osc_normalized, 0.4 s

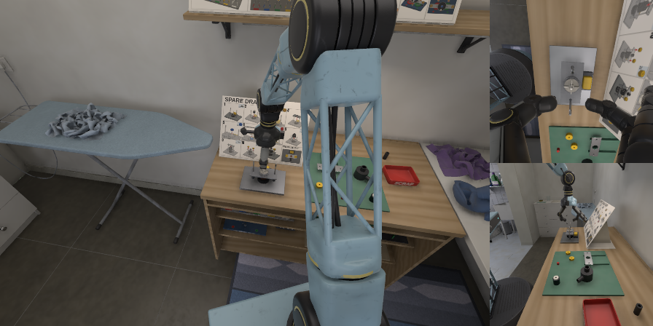R 686 -69 945, 0 0 -100, 91 -41 -1, 46, tips 0 -36 158, 30 125 157, 0 33 160, -30 122 159. Camera 19 184 1639, 68 -17 -71, -24 -97 0

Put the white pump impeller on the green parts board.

[0.007, 0.000, -0.121, 0.000, 0.000, 0.000, 0.39, 0.000, 0.000, 0.000, 0.000, 0.000, 0.000, 0.000, 0.000, 0.000, 0.000, 0.000, 0.000]
